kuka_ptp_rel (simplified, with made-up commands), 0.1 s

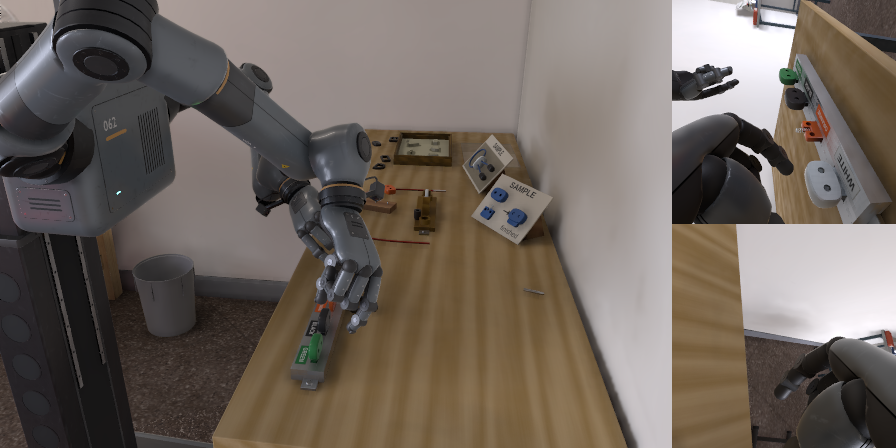R joints 120 52 -123 115 93 -85 112, 520 -199 153, -36 -22 -90, 68 -72 -9, 35, tips 17 11 124, 27 81 125, 6 44 75, -13 40 67. L joints 24 83 -67 138 -22 -25 33, 451 109 81, 71 2 -70, -16 98 -14, 35, tips 17 -11 124, 27 -81 125, 6 -43 74, -13 -41 66. Torso joints 613. Base. Camera 683 -889 592, -21 89 -40, 98 22 -2

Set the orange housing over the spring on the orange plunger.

R: GRIP(34.8)
L: PTP_REL {A1 -2.54, A2 3.26, A3 4.09, A4 -1.27, A5 -0.51, A6 3.96, A7 3.29}
L: GRIP(38.8)
L: SET_thumb({thumb_x -0.5, thumb_y 1.4, thumb_z 0.0})
L: SET_index({index_x 0.0, index_y -1.2, index_z 0.0})
